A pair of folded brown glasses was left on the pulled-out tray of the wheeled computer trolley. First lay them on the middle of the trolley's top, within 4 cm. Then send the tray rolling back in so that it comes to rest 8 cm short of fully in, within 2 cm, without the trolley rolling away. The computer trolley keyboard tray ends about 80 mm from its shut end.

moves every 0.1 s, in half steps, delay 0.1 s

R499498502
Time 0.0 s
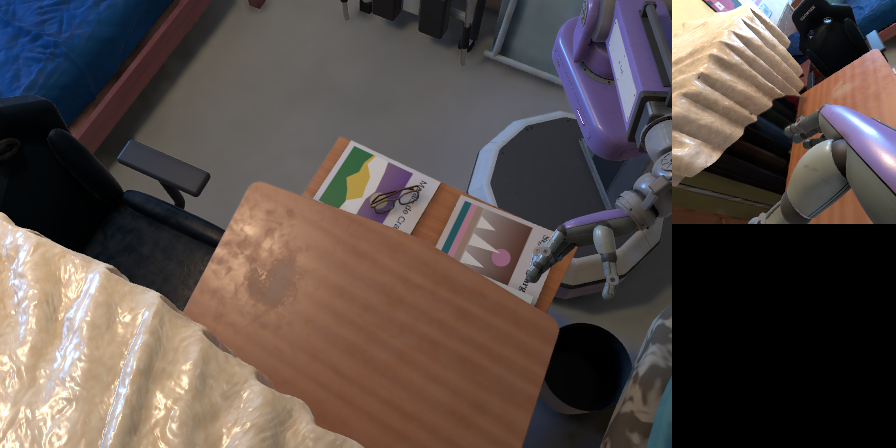C566 R562748327464516408413529539093t515490622i521603619m504605623r487605619l472601598e608744387

R495502505502500500500t500504500i500497501m500496500r500496500l500498501
R486508510508498500500t500507500i500494502m500493500r500493500l500495503
R473518515517498502500t500510500i500491503m500490500r500490500l500493504
R459524520526496504500t500511500i500490503m500489500r500490500l500494503
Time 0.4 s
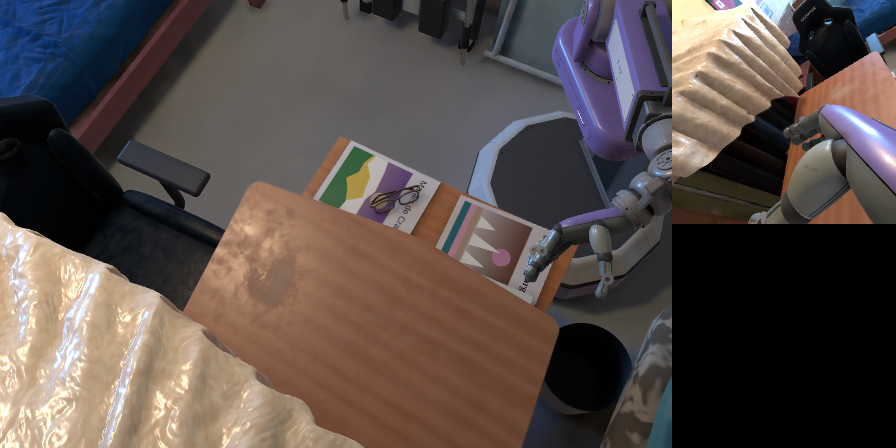C566 R560749328465519408412528539089t515495622i521599620m504600623r488600620l472598600e607744387

R450530524531494503500t500502500i500499500m500499500r500495500
R445534527536492504500t500511500i500495501m500497500r500495500l501495502
R445534529536490504500t500501500i500498500r500500499l500499500
R447532529536490504500t500503500i500495501m500495500r500497500l500497501
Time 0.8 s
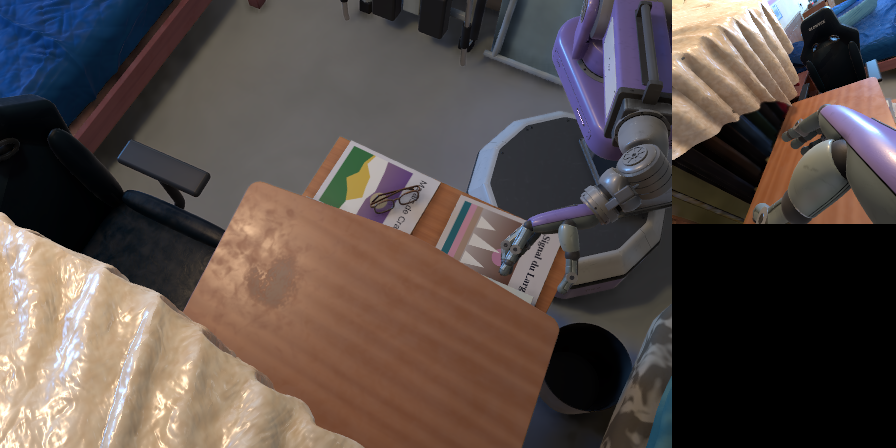C566 R550757333469539414410515540073t515505622i521593622m504594623r488592620l472592603e599745389

R449530528536488504500t500501500i500498500m500498500
R449530526537486501500t501514499i500493501m500495500
R451528528537484501500t500499500i500499500m500499500l500504499
R453526528535482502500t500499500i500499500m500499500l500502500
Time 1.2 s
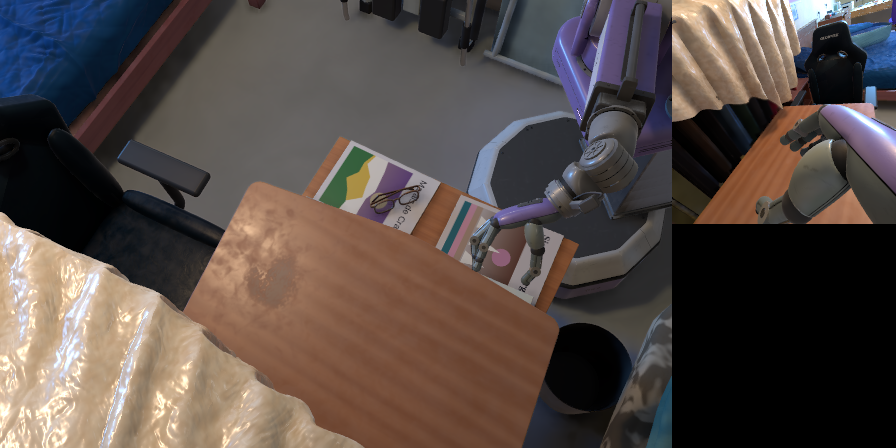C566 R540764339476560424406504533061t515512622i521587623m504589623r488590620l472590604e588745392

R455526527533480502500t500494500i500503500l501499501
R457526527533478502500
R457526529533476500500l500498501
R460526530531476501500t500499500
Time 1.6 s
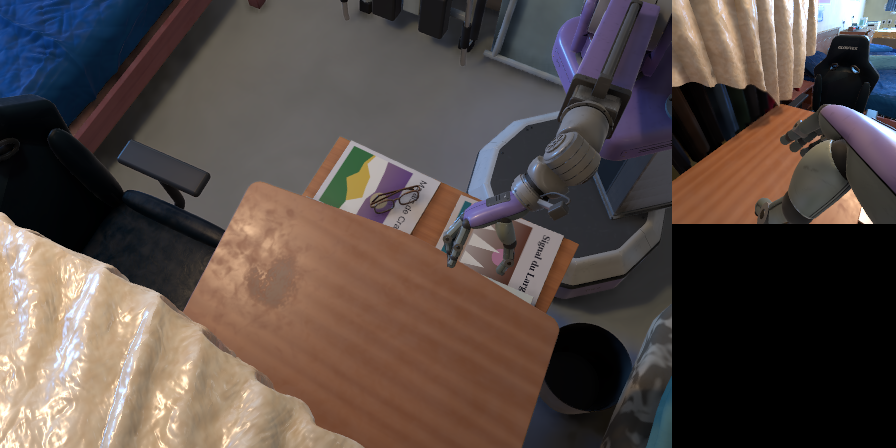C566 R530771345486577438402496518067t515507622i521589623m504589623r488590620l472590604e578745395

R462524530529476501500
R462524530527474502500
R462524530527472502500
R462526532527470502500
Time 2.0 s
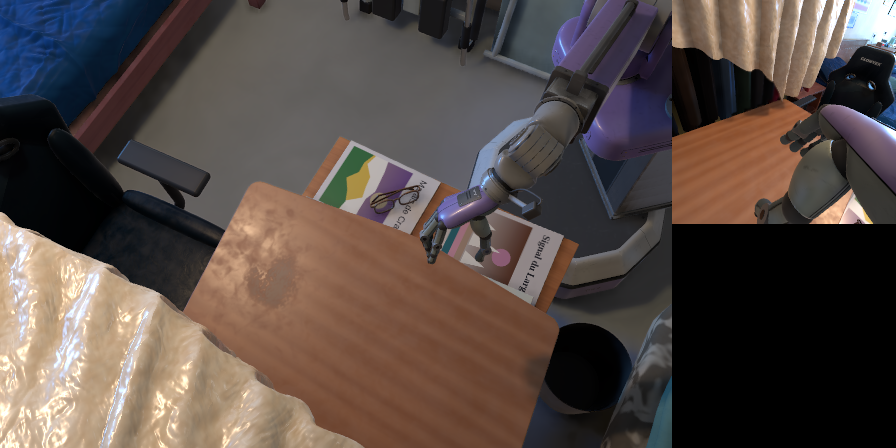C566 R522777351495589454400494498068t515506622i521589623m504589623r488590620l472590604e567745398

R466524531525470502500
R466524531523468503500
R468524530521468501500
R469526532521466501500
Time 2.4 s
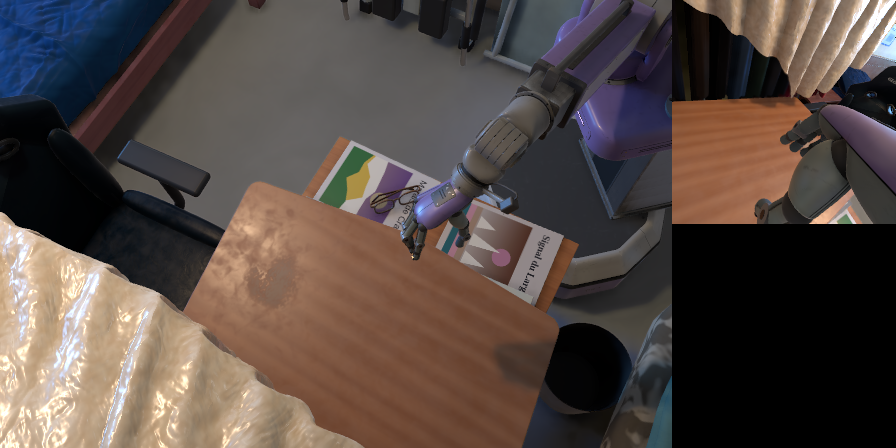C566 R515783358503596471404495474068t515506622i521589623m504589623r488590620l472590604e556746401

R471524534519466504500
R471524534517466504500
R471526536515466505500
R473526535515464505500
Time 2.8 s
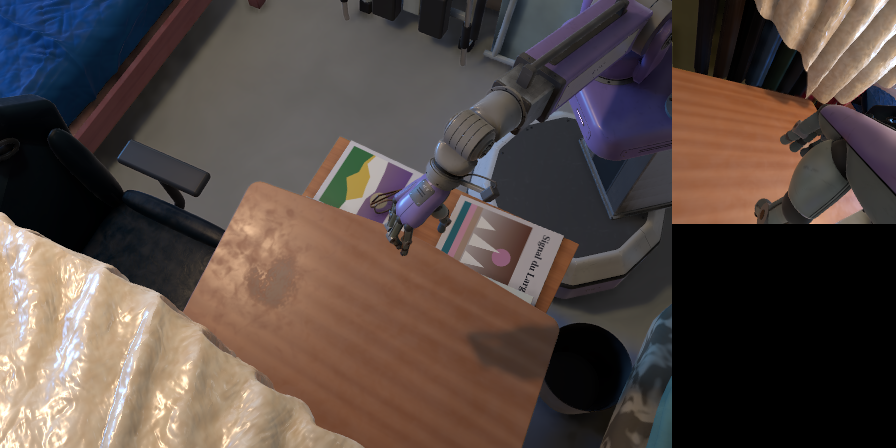C566 R509789365506599485413498450068t515506622i521589623m504589623r488590620l472590604e547748406

R476524537514464505500
R476524537512464505500
R476526538510462506500
R478528538508462506500
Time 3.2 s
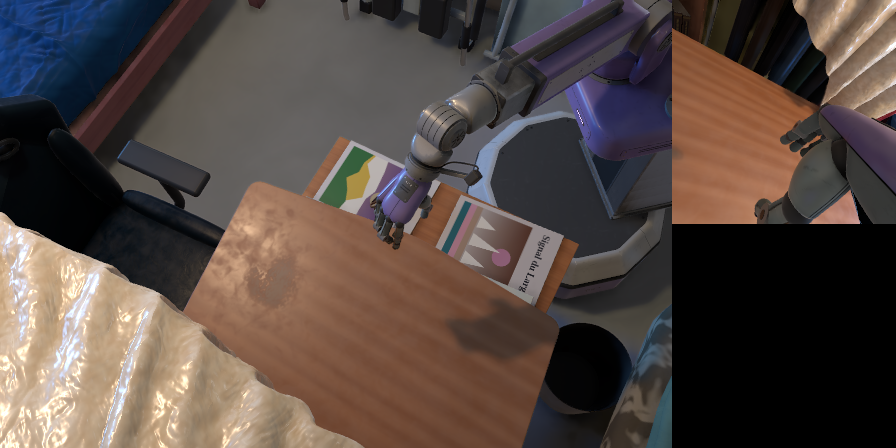C566 R504795373505600496430501429068t515506622i521589623m504589623r488590620l472590604e538751412

R479528540506462509500
R481528541506462509500
R481528543504462509500
R481528543503464512500
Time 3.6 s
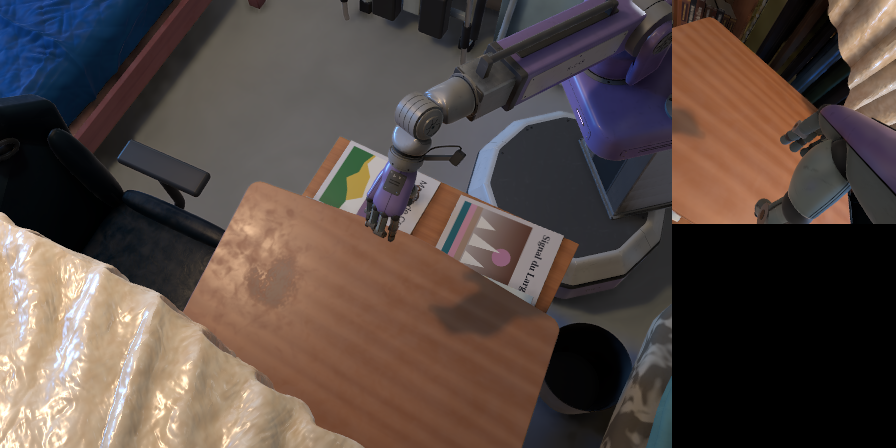C566 R499801381499600501452501412068t515506622i521589623m504589623r488590620l472590604e531756419

R484530545501464512500
R484532547499464513500
R485534549497464515500
R486534553495464515500
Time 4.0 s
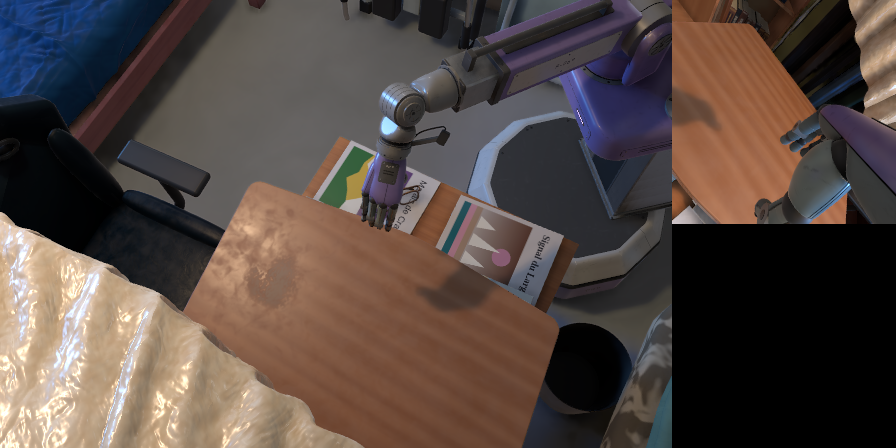C566 R495808390490600500477497403068t515506622i521589623m504589623r488590620l472590604e525762428

R488536554496464517500
R490538554494466518500
R491544556492468518500
R491546560491468521500
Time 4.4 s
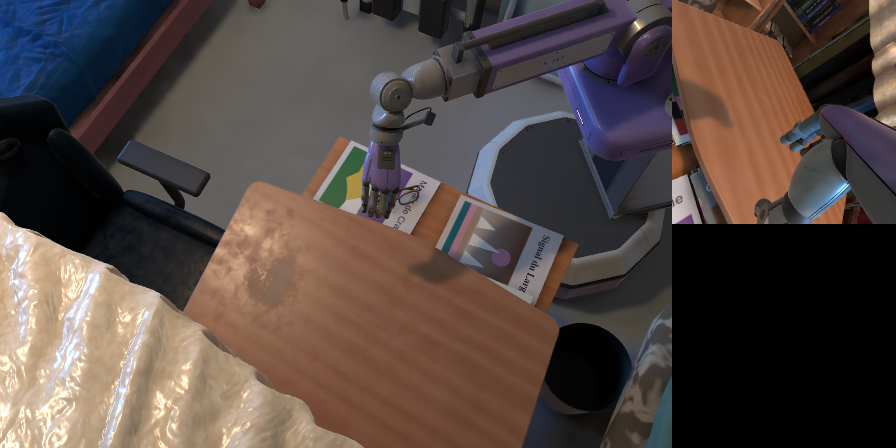C566 R492816401478597491504492400068t515506622i521589623m504589623r488590620l472590604e522770440

R494550563491470523500
R498558568489470523500
R502568571487472524500
R507576572485476524500
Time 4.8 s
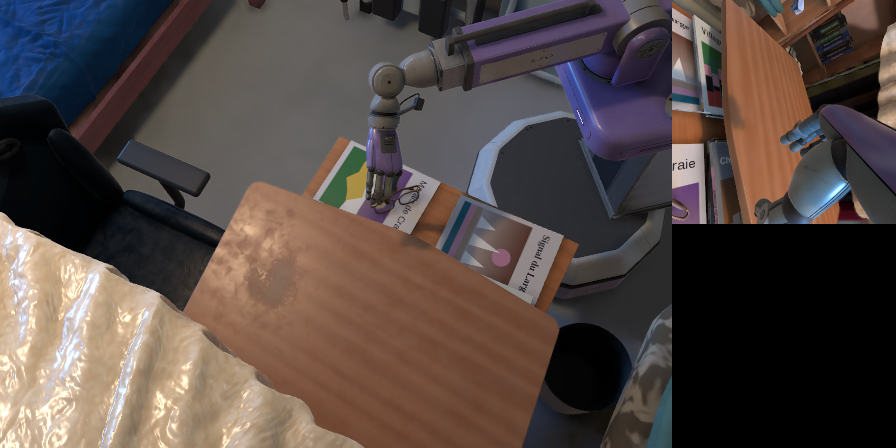C566 R490828414466591477527486405068t515506622i521589623m504589623r488590620l472590604e521782455

R516582566486482520500
R522584557490490511500
R529578543496494501500
R531562526500498492500
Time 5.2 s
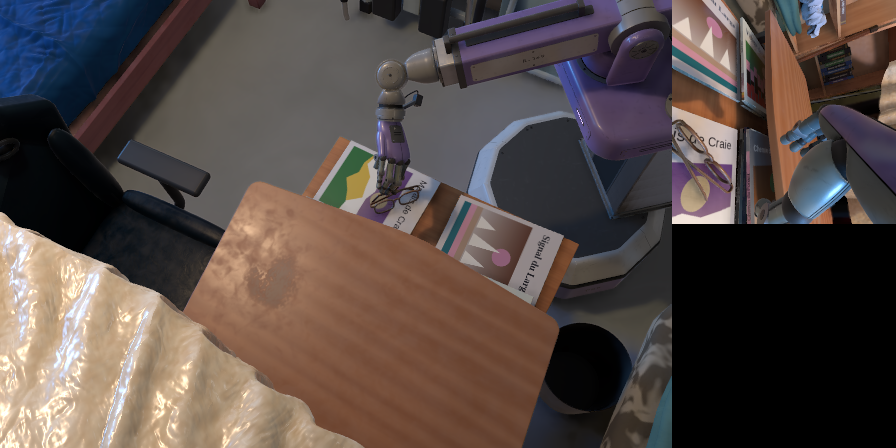C566 R493846426459584464539481410068t515506622i521589623m504589623r488590620l472590604e524800469

R527546512502500489500
R521530503502502491500
R513516501
R506506501501500498500
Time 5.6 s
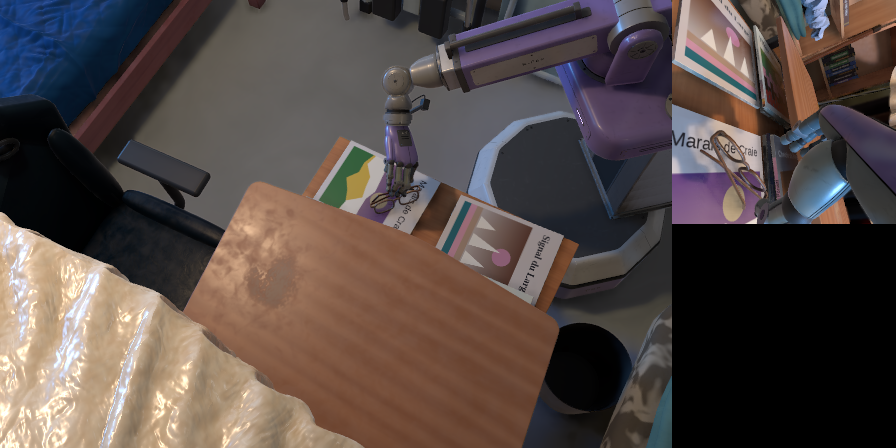C566 R499855428464586465538479410068t515506622i521589623m504589623r488590620l472590604e527808472

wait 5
R500498502
hold
hold
R500500502r500501500
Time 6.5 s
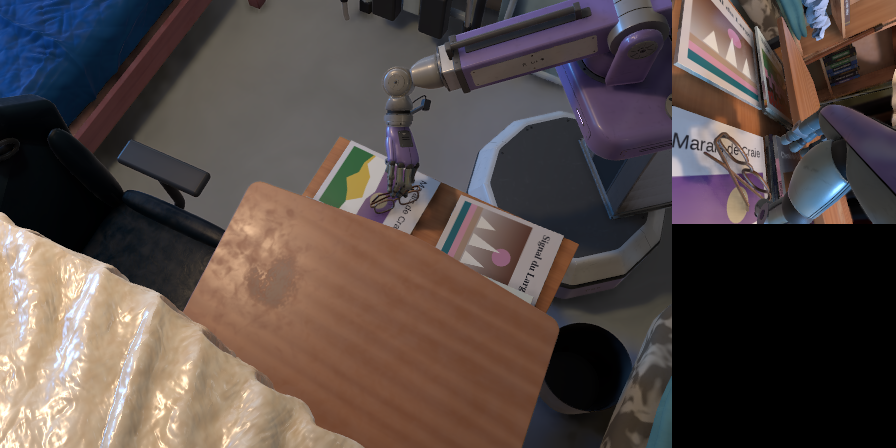C566 R499855429465587465538479410068t515506622i521589623m504589623r488590620l472590604e527808472

R500512500t500504500i500496500m500496500r500497500l500497501
R501526498t500505500i500495500m500495500r500496500l500496501
R501540496i500495500m500495500
R499548496i500494500m500495500r500496500
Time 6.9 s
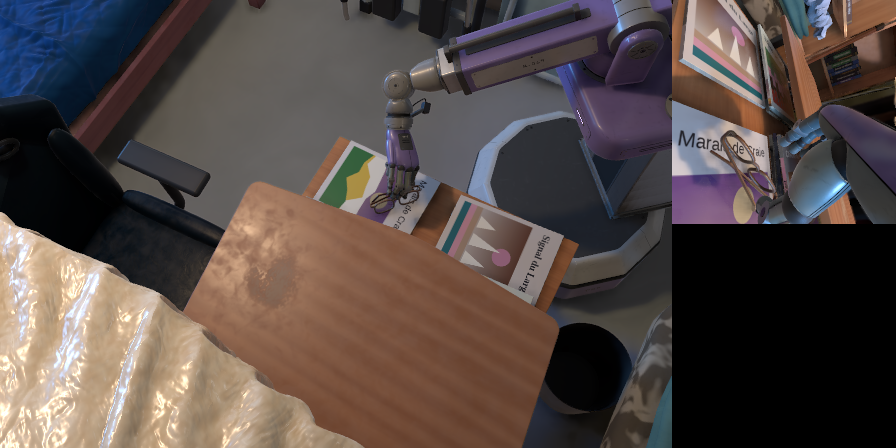C566 R499859428465587465538479410061t515510622i521585623m504586623r488587620l472587605e527811472

R499546496i500494500m500495500r500496500l500501500
R500540498t500501500i500494500m500495500r500496500
R502528500t500502500i500494500m500495500r500496500
R502520501t500503500i500495500m500495500r500495500l501497501
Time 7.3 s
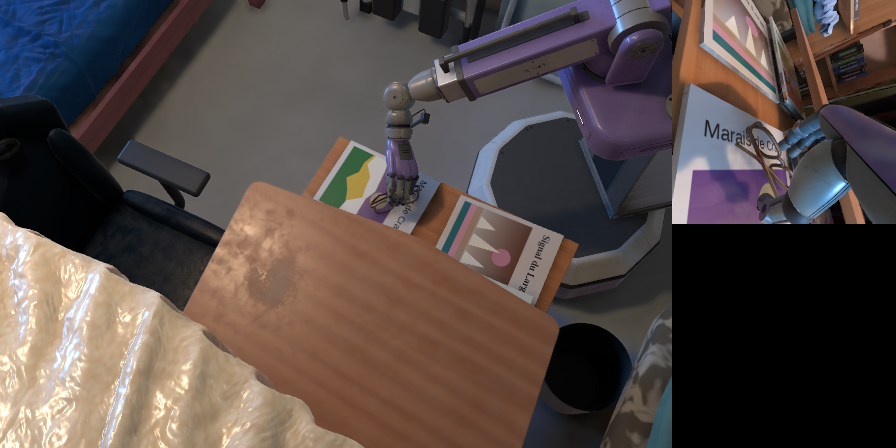C566 R499868427465587465538479410052t515512622i521578623m504580623r488583620l472587605e526819471

Rt500504500i500495500m500495500r500495500l501496501
Rt500504500i500495500m500495500r500495500l500496501
Rt500504500i500496500m500495500r500495500l500496501
Ri500496500m500495500r500494500
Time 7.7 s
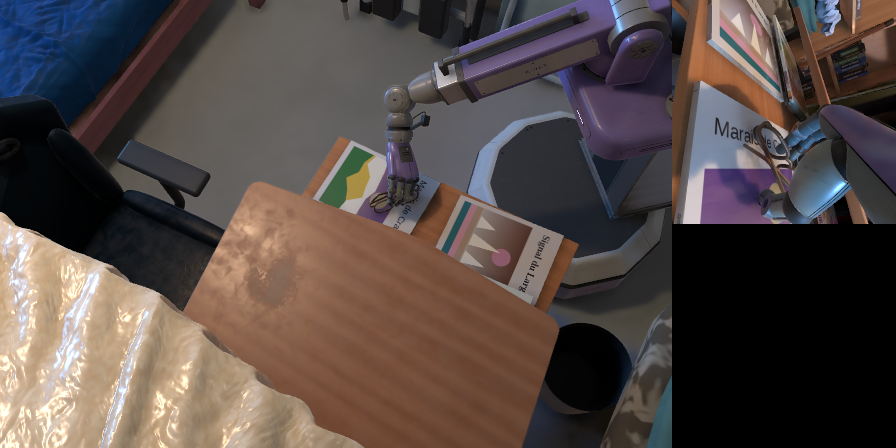C566 R499870427465587465538479410042t515516622i521572623m504574623r488577620l472583606e526821471

R500500500t499503500i500496500m500495500r500494500
Rt499504500i500497500m500495500r500494500l500497501
Rt499500500i500501500m500495500r500494500l500497501
Rt500503500i500498500m500499500r500494500l500496501
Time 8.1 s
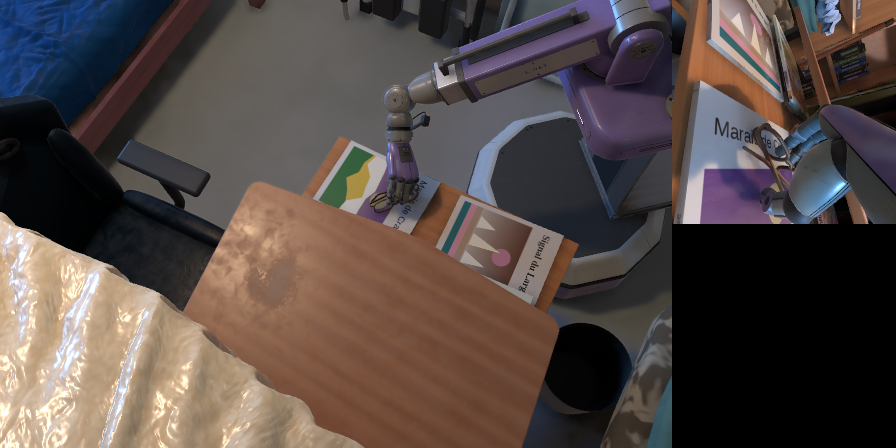C566 R499870427465587465538479410037t515517622i521570623m504568623r488569620l472580607e526821471

Rt501508498i500495499m500499499r500494500l500494501
Rt501513497i500493499m500498498l500491501
Rt501513497m500497498r500497499l500489500
Ri500493499m500496499r500496499l500491500
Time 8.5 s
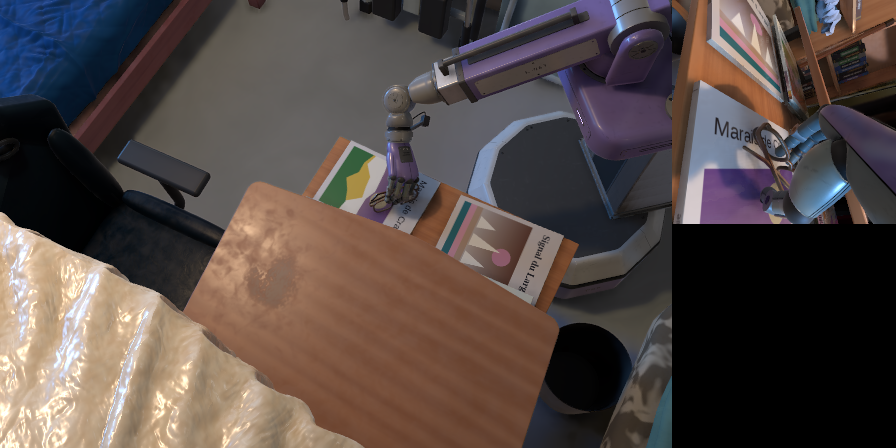C566 R499870427465587465538479410035t515518622i521569623m504568623r488565620l472572608e526821471

R500496502
R497484503r500497499
R493466506
R485442508
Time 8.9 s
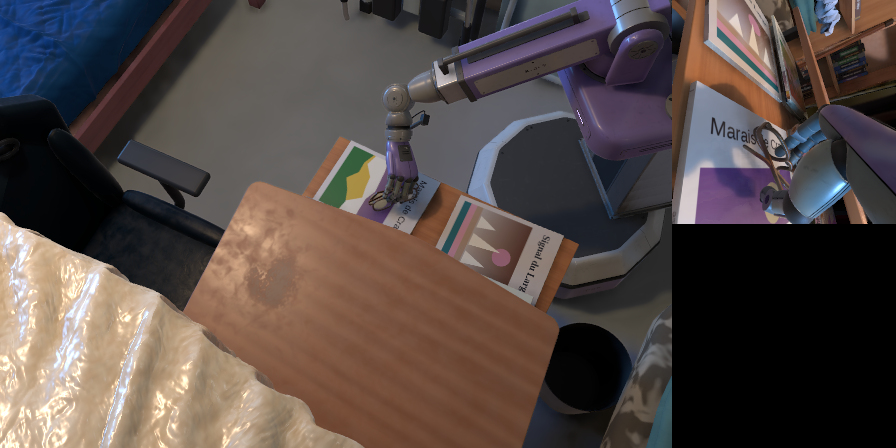C566 R498868428465587465538479410035t516518622i521569623m504567623r487565620l472565608e526820471

R481420508
R477402506
R475392498
R472394478
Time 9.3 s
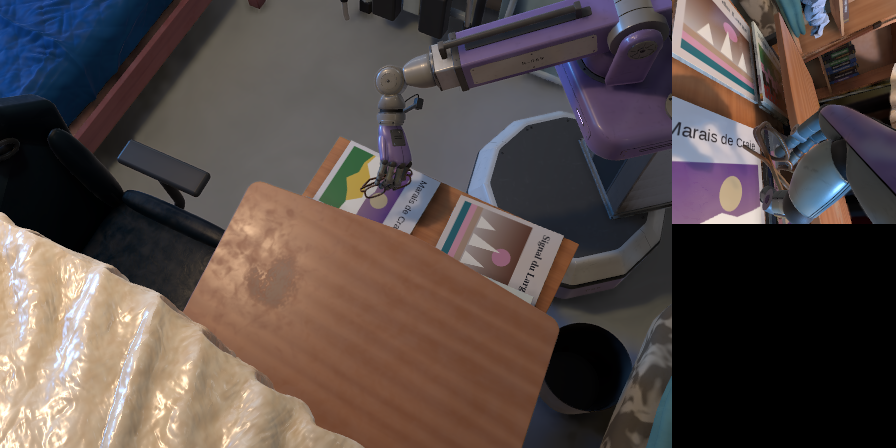C566 R494851429465587465538479410035t516518622i521569623m504567623r487565620l472565608e523807472

R471402455498502500500t499512498m500497499
R474418432498504500500
R475434413498504500500
R476452399499504502500
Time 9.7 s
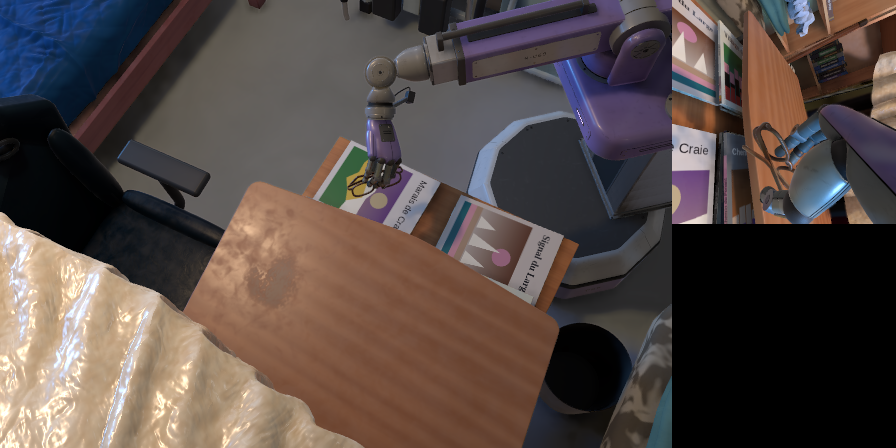C566 R488832418464587466536479409035t515518622i521569623m504567623r487565620l472565608e518791465

R479466394499506502500
R483478391499506502500
R482484389498506500500
R484492387498506500500
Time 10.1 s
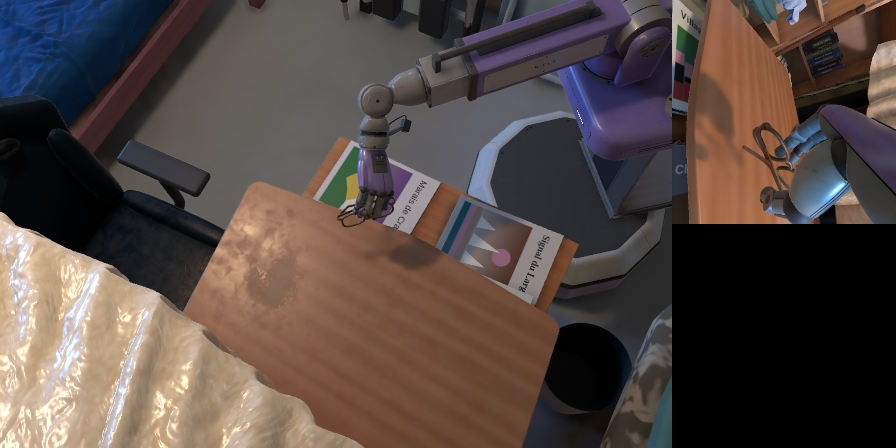C566 R484826395463587468533480408035t515518622i521569623m504567623r487565620l472565608e514785447

R485498384497504503500
R486502386497504503500
R484506389499506502500
R486512388499506502500
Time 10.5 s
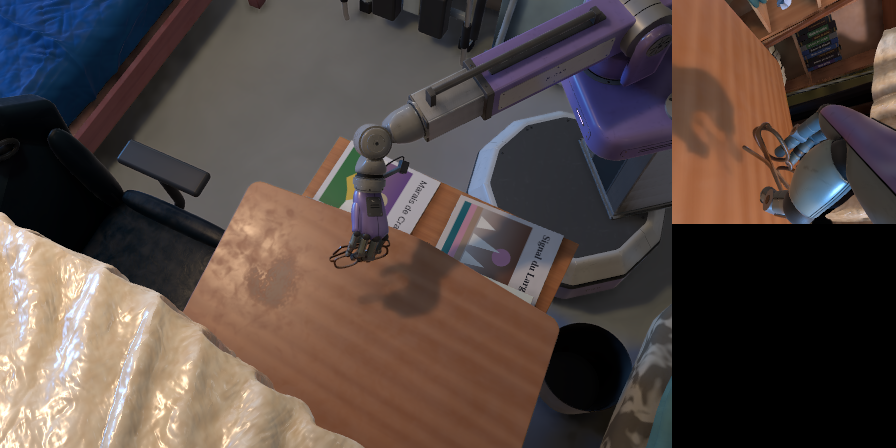C566 R480825371461586469530480407035t515518622i521569623m504567623r487565620l472565608e511785426

R486516390498504500500
R486522390498504500500
R485528395498504500500
R488532406499504502500
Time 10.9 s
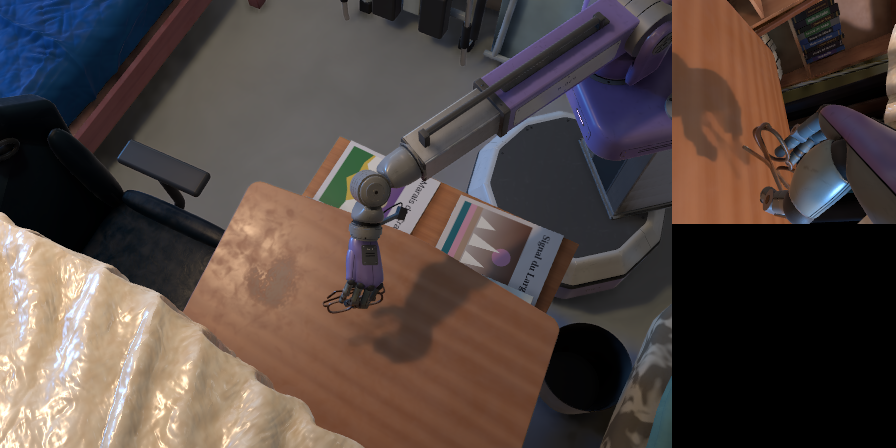C566 R477829348460586470526479406035t515518622i521569623m504567623r487565620l472565608e507788405

R491538418
R493544434
R494546450t498512498
R497544468
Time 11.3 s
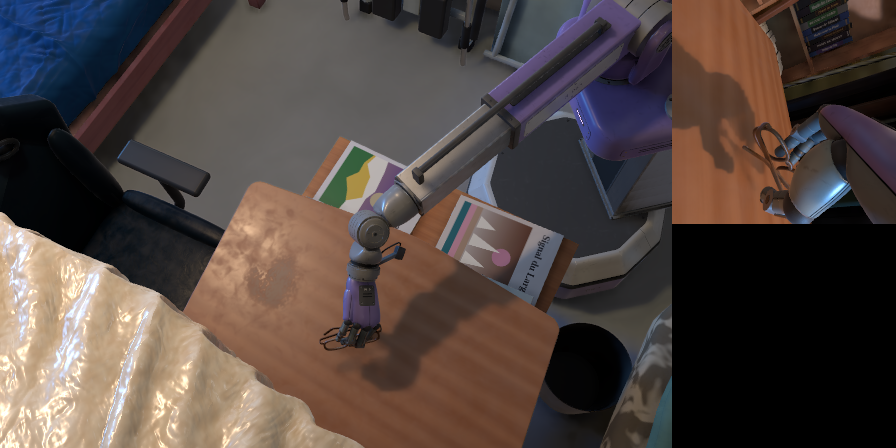C566 R474838331459586470525480405035t515518622i521569623m504567623r487565620l472565608e505795389

R498538482
R501530494
R502522500
R500510502
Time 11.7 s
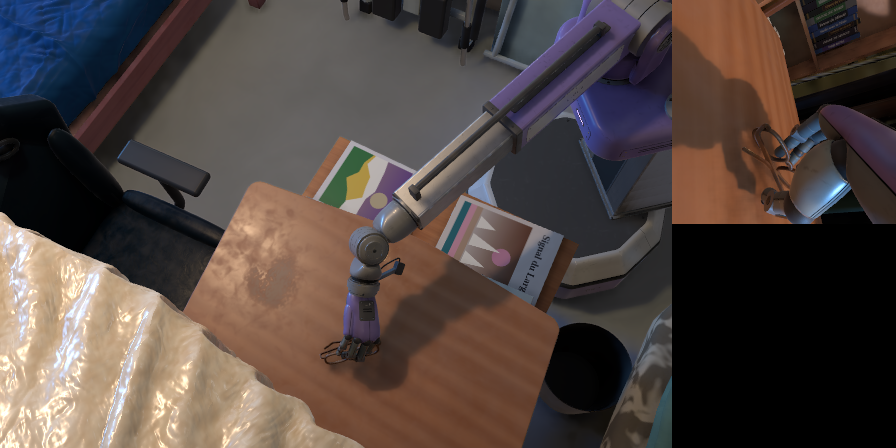C566 R474846327458586470525479405035t514518622i521568623m504567623r487565620l472565608e504802384

hold
hold
Rt501513498i499494499r501497499
hold
hold
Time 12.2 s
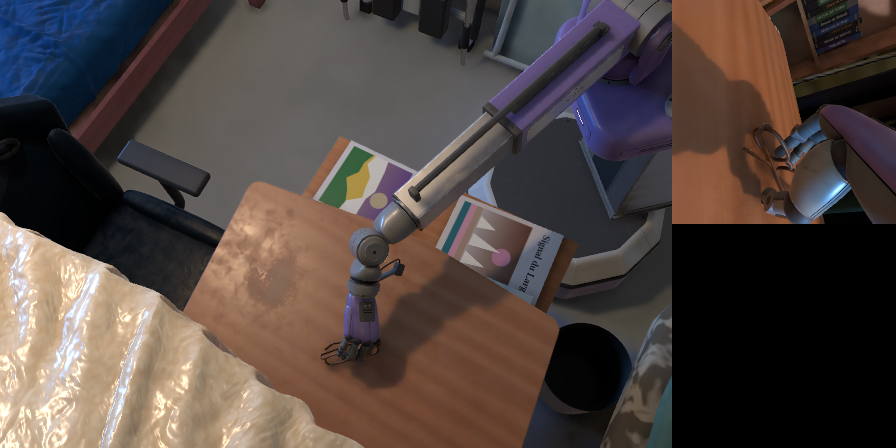C566 R474847327458586470525479406035t514518622i521568623m504567623r487565620l472565608e503804384

hold
R502496501
hold
hold
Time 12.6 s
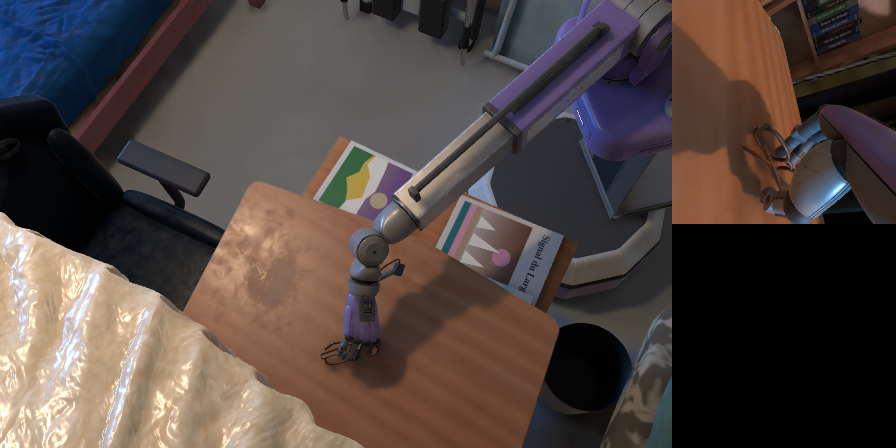C566 R474847327458586470525479406035t515518622i520569623m504567623r488565620l472565608e504804384

hold
Rt500506499i500497500m500499500r500499500
Rt499500500i500501500m500501500r499500500
Rt500499500r500501500l500501500
hold
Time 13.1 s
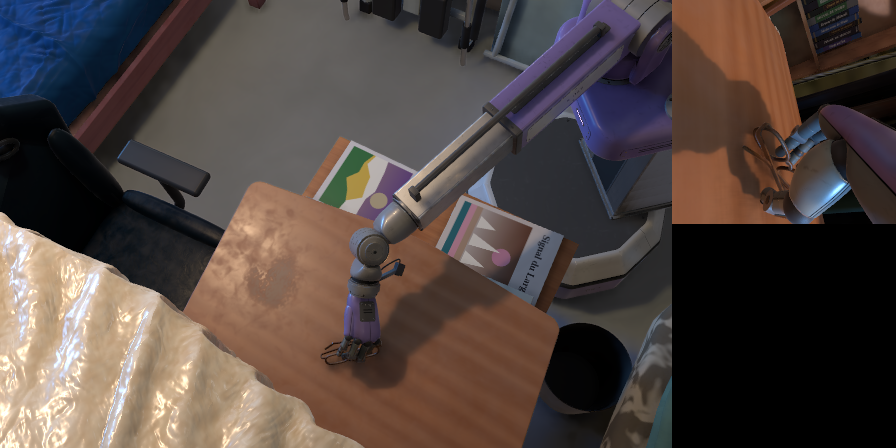C566 R474847327458586470525479406037t515517622i521570623m504568623r487566620l472565608e504804384

Rt500499500i500501500m500501500r501501500l500502500
Rt500499500m500502500r500502500l500502500
Rt500495500i500505500m500505500r500505500l500506500
Rt500494500i500510500m500511500r500509500l500511499
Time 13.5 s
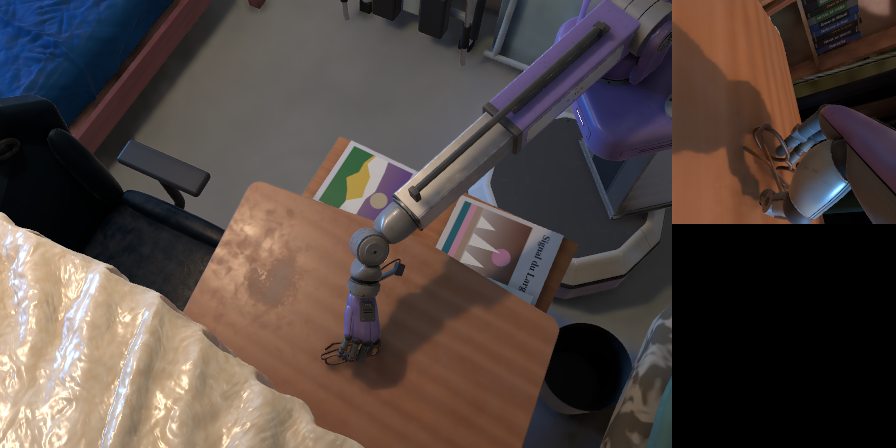C566 R474847327458586470525479406039t515516622i521571623m504570623r488568620l472567608e504804384

Rt500494500i500511500m500512500r500510500l500514499
Rt500498500r500511500l500513498
Rt500501500
hold
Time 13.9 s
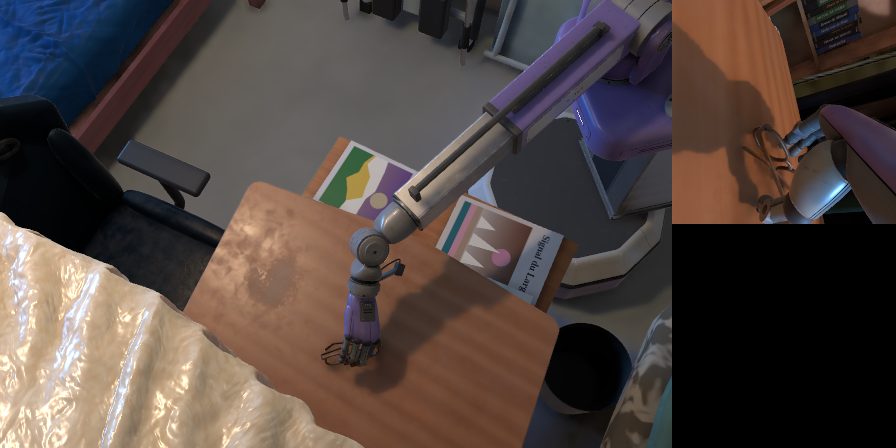C566 R474847327458586470525479406057t515510622i521582623m504582623r488580620l472582606e504804384

Rt500502500
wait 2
R501482504498500500500
R500466508497502503500
R499446523495502505500
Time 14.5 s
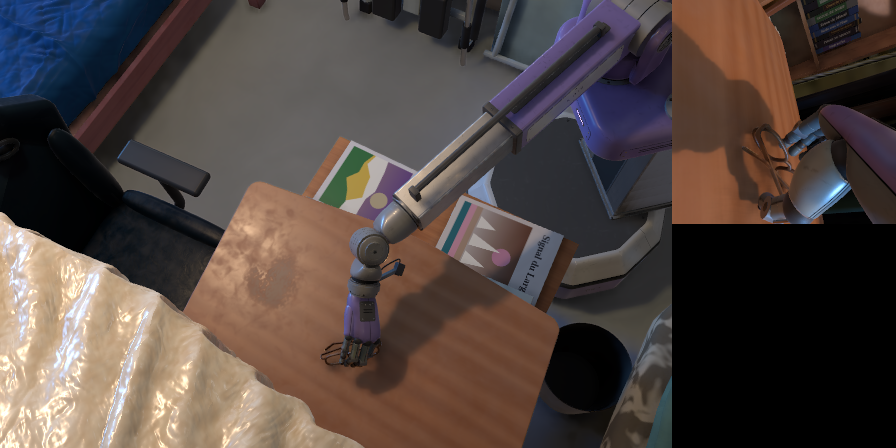C566 R474846328458586470525479406055t515512622i521582623m504583623r488582620l472584606e504803384

R499432541495504505500
R498436568495506505500
R497446591495506503500
R496462606494508499500
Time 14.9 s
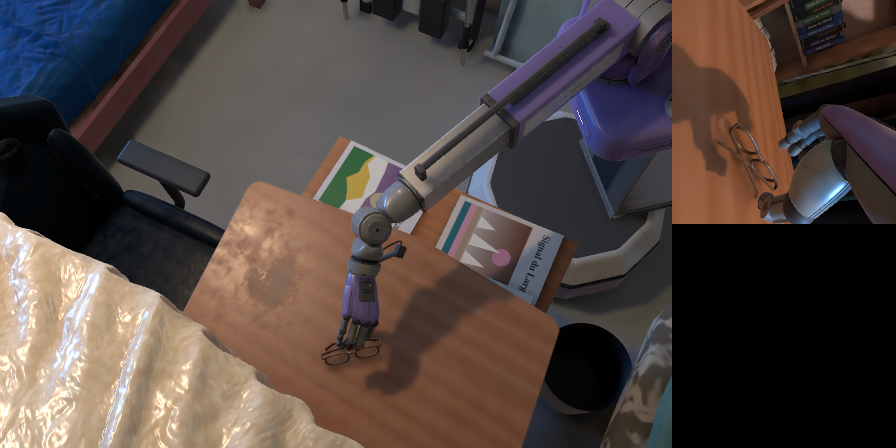C566 R473834336454583468523477406055t515513622i521582623m504583623r488582620l472584606e506794393

R497472610496508499500
R497482610498508499500
R499488611497508497500
R500492613497508495500
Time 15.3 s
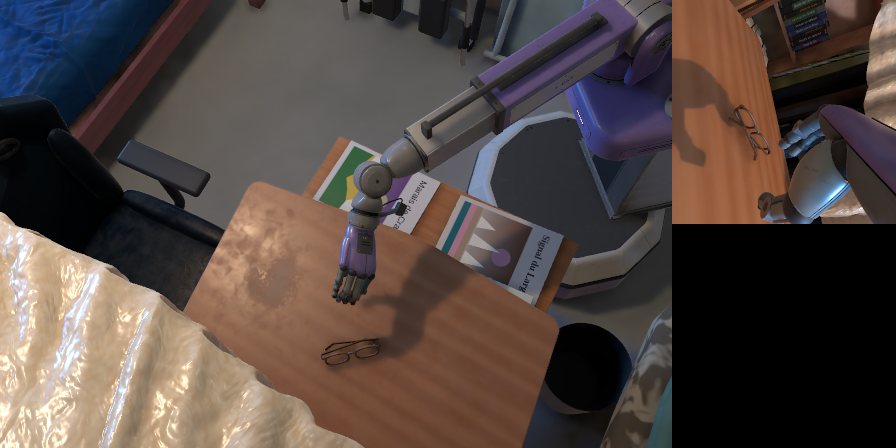C566 R472827358453582468518473405055t515513622i521582623m504583623r488582620l472584606e509790414

R500498613497508495500
R500502615497510495500
R502504615497510495500
R502506615497510495500
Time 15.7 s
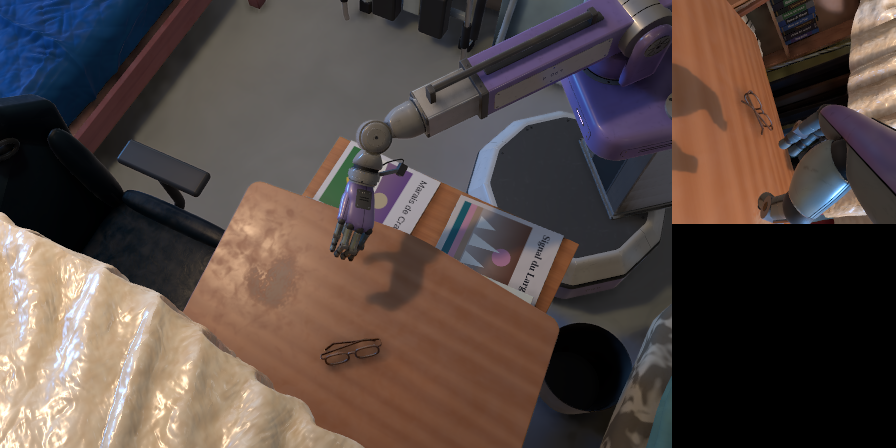C566 R472827382454583468511470405055t515513622i521582623m504583623r488582620l472584606e512790434

R502510615494510493500
R504514614494510493500
R506518612494512493500
R506520614494512493500
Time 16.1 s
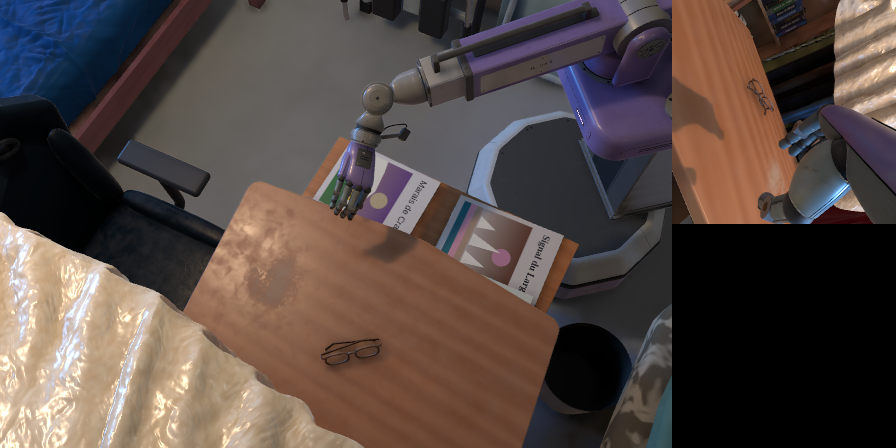C566 R473829406455583468503465406055t515513622i521582623m504583623r488582620l472584606e516792454

R508522613494512491500
R510526611494512491500
R509528609494514491500
R511534608492514492500
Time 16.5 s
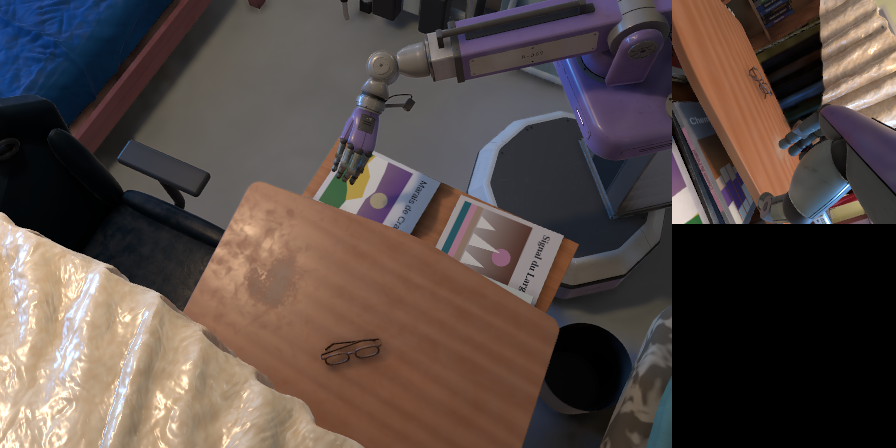C566 R475833429456584467493460409055t515513622i521582623m504583623r488582620l472584606e520797473

R515536607492514492500
R517542605492516492500
R518548605491516490500
R520554600489516488500
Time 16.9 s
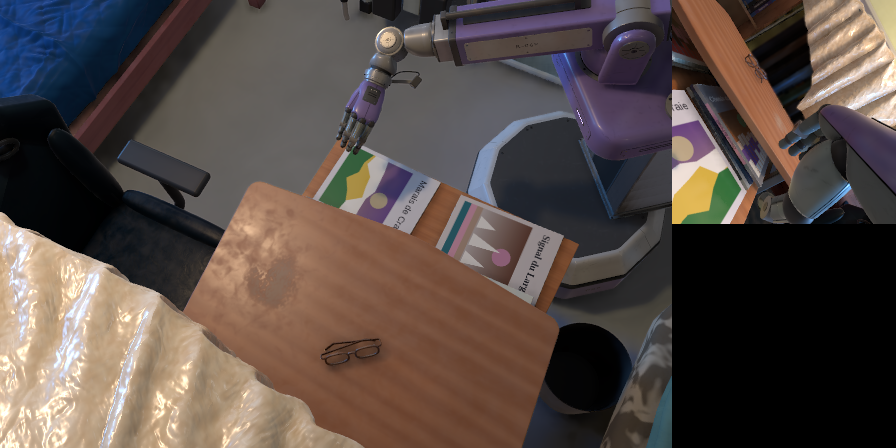C566 R478841451457584466481455413055t515513622i521582623m504583623r488582620l472584606e525804491

R522560595489516488500
R525566589489514488500
R527574580489514486500
R530586567488512484500
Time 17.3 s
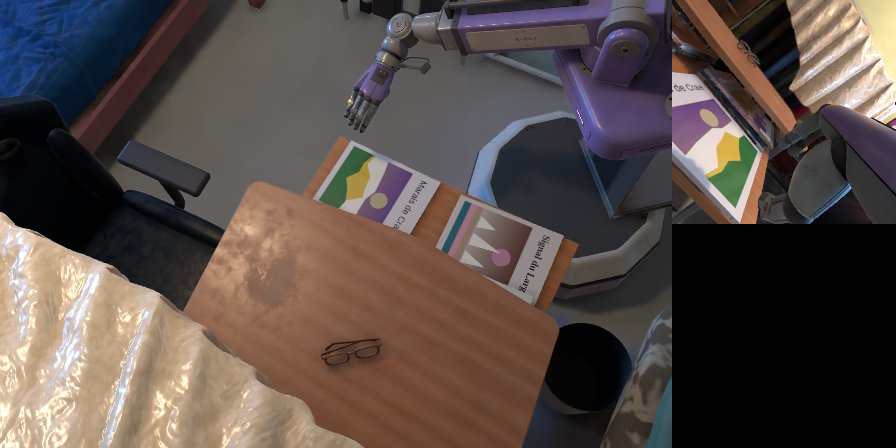C566 R482853471460584463468449420055t515513622i521582623m504583623r488582620l472584606e531816507

R532592550490510484500
R527588527490506486500
R520580506493502487500
R513568485495496489500
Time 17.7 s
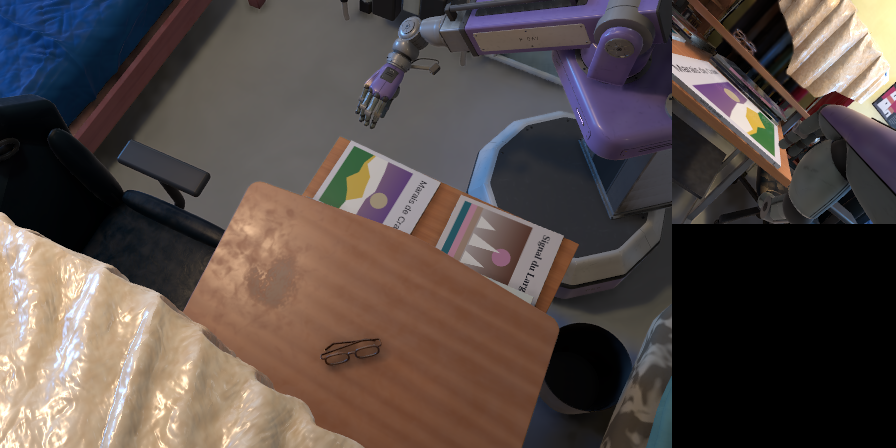C566 R489871482465584458457446427055t515513622i521582623m504583623r488582620l472584606e535832516

R504552474498494490500
R497532472499494494500
R492518475499494496500
R491506480
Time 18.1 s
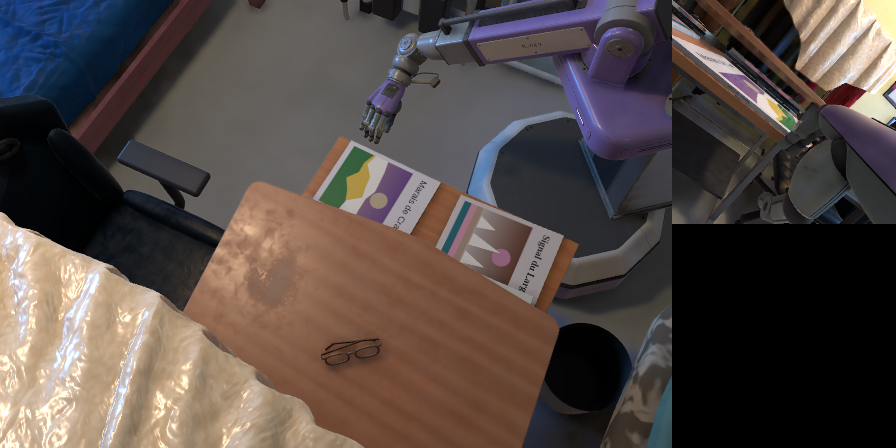C566 R490883477472585454456447428055t515513622i521582623m504583623r488582620l472584606e533842514

R492500485
R495498489
R496500491
R494500493
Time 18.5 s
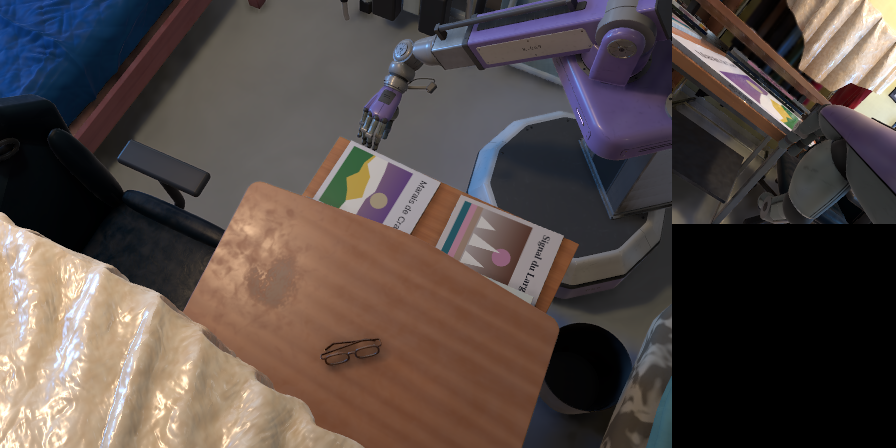C566 R489884474474585454457447427055t515513622i521582623m504583623r488582620l472584606e530843512

R494498493
R496498493
R499498494
Ri501501500
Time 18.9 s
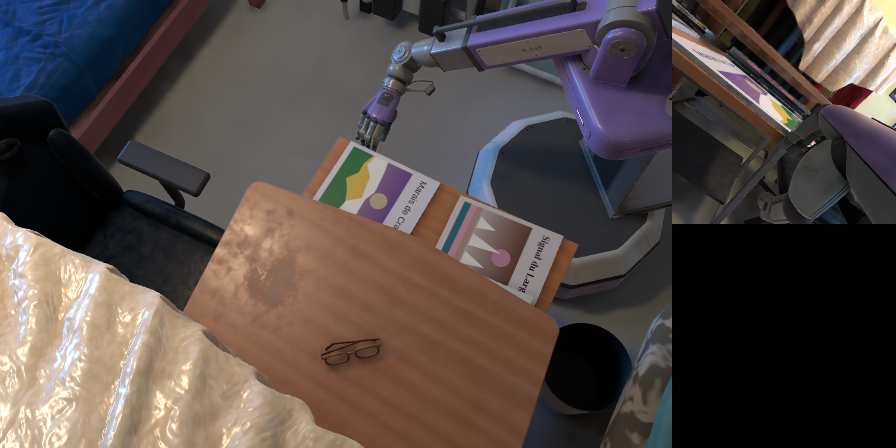C566 R488884472474585454457447427054t515513622i521581623m504582623r488582620l472584606e530843510

hold
R500500500
Ri500502500
Ri500502499
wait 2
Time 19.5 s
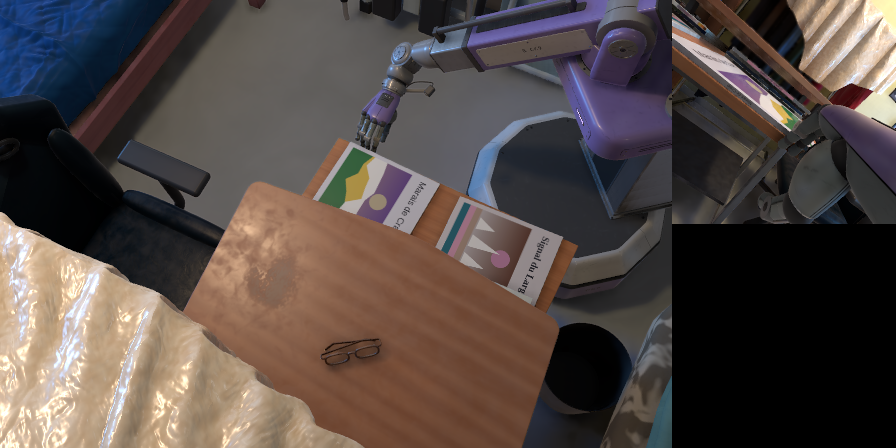C566 R488884472474585454457447427055t515513622i521582623m504583623r488582620l472584606e529843510

R500500498
hold
hold
hold
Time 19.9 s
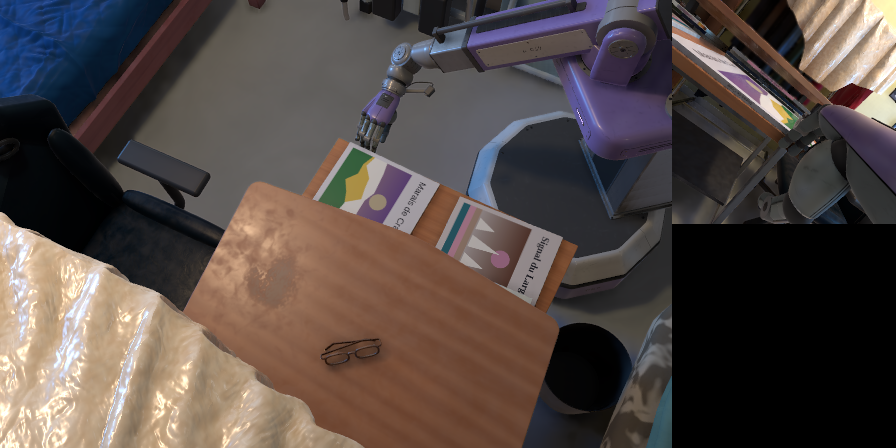C566 R487884471474585454457447427055t515513622i521583622m504583623r488582620l472584606e529843510

R493500487
R486500477i499501501
R489500478
hold
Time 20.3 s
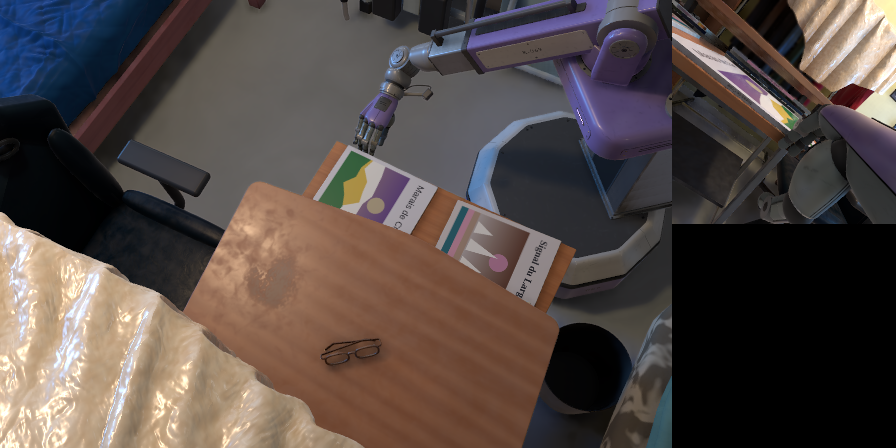C566 R486884468474585454457447427055t515513622i521582623m504582623r488582620l472584606e528843508

hold
R500498502i501499500
hold
hold
R493500489
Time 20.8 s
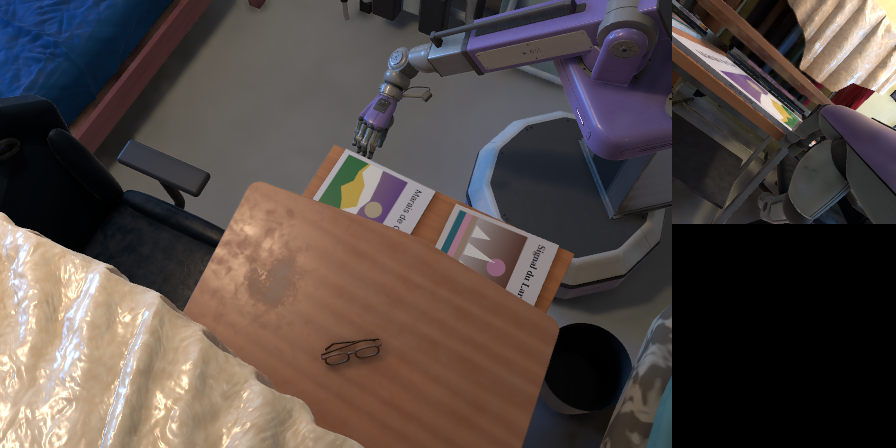C566 R485884468474585454457447427055t515513622i521583623m504583623r488582620l472584606e528843507

R485500473
R466498442
R455498420
R472500451
